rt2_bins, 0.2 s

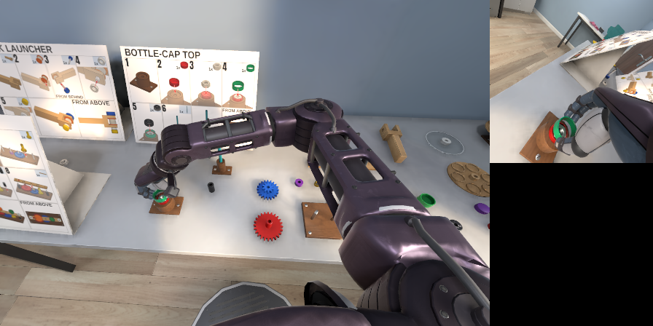R 427 122 67, 0 0 -100, 32 95 0, 29, tips 13 17 105, 20 59 105, 5 60 105, -8 34 51, -18 34 46. Base. Head -16 52. Camera 123 -22 519, 59 -17 -79, -28 -96 0

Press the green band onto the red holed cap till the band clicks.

0 128 128 125 128 128 128 210 128 128 128 128 128 128 128 128 128 128 128 128 128 128 128 128 128 128 128 128
